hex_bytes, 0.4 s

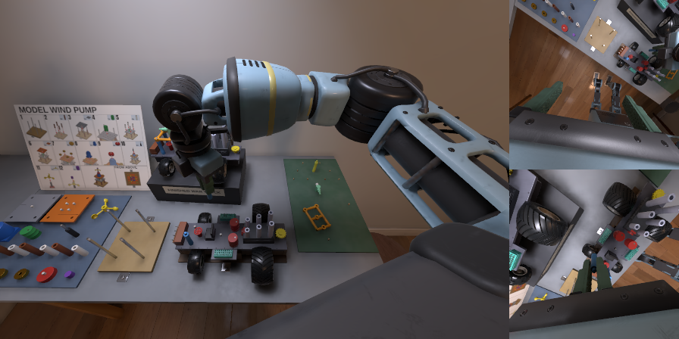R -115 338 279, 1 100 0, 71 -1 -70, 10. L -298 72 80, 0 100 0, 94 0 34, 110. Base. Head -20 45. Camera 536, 0 71 71, 100 0 0

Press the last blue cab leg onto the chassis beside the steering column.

53A7AEA66800800800FFF800800800800800800000800800800800800
